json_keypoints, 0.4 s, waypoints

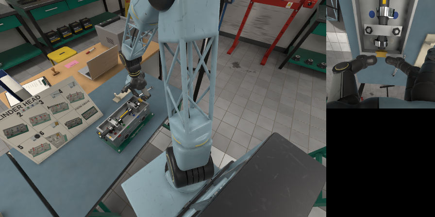R 543 -83 139, -4 -2 -100, 96 29 -4, 20, tips 0 -21 158, 30 123 159, 0 22 161, -30 125 157. Base. Camera -1 158 780, 48 -37 -79, -61 -79 0
{"arm": {"points": [547.0, -81.2, 258.4, 523.4, -89.2, 139.4, 561.6, -77.6, 137.7], "thumb": [0.0, -21.1, 157.8], "index": [30.3, 122.7, 158.9], "middle": [0.0, 22.2, 161.2], "ring": [-30.3, 124.9, 156.7]}, "base": [0.0, 0.0, 0.000]}

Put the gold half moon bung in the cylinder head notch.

{"arm": {"points": [546.4, -80.6, 331.6, 513.5, -90.9, 212.8, 571.5, -73.1, 210.7], "thumb": [0.0, -33.1, 157.7], "index": [30.3, 124.5, 156.8], "middle": [0.0, 31.2, 160.2], "ring": [-30.3, 124.5, 156.4]}}
